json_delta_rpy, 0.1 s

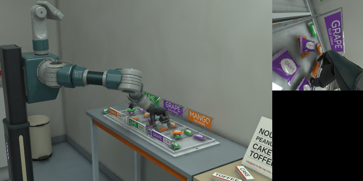R 578 -269 18, 2 -56 -83, 100 4 -1, 41, tips 15 8 124, 15 85 125, 6 43 74, -10 40 66, -21 39 60. Base. Camera -481 -1747 713, 50 82 -26, 85 -52 -1

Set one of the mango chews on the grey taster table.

{"arm": {"position": {"x": -0.2, "y": 0.5, "z": -0.5}, "grip": 0.25}}
